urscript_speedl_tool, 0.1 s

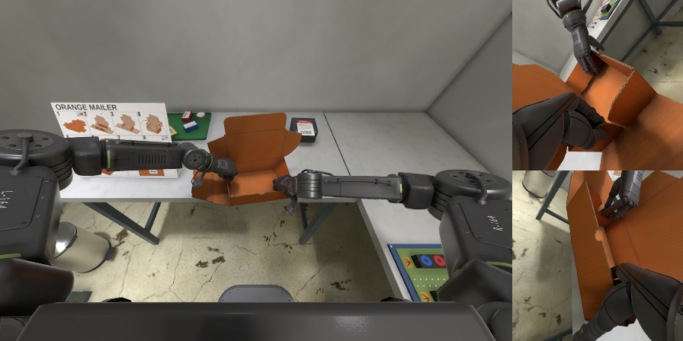R 110 573 339, 23 97 12, -70 8 71, 81, tips 13 -10 103, 17 90 104, 4 90 105, -11 89 103, -23 88 86. L -106 550 398, -3 97 23, -99 1 -15, 0, tips 12 -32 104, 20 -41 105, 5 -41 104, -8 -36 47, -18 -35 43. Base. Head 0 52. Camera 1449, 0 78 62, 100 0 0

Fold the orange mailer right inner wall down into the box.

speedl(in_tool([-0.031, -0.022, -0.004, 0.02, 0.15, -0.68]), a=5) # right
rq_move(0) # right
set_thumb([0.000, 0.000, 0.000]) # right
set_index([0.000, 0.000, 0.000]) # right
set_middle([0.000, 0.000, 0.000]) # right
set_ring([0.000, 0.000, 0.000]) # right
set_little([0.000, 0.000, 0.000]) # right
speedl(in_tool([0.000, 0.000, 0.000, 0.00, 0.00, 0.00]), a=5) # left
rq_move(255) # left
set_thumb([0.000, 0.000, 0.000]) # left
set_index([0.000, 0.000, 0.000]) # left
set_middle([0.000, 0.000, 0.000]) # left
set_ring([0.000, 0.000, 0.000]) # left
set_little([0.000, 0.000, 0.000]) # left
set_base([0.000, 0.000, 0.00])
set_head([0.00, 0.00])
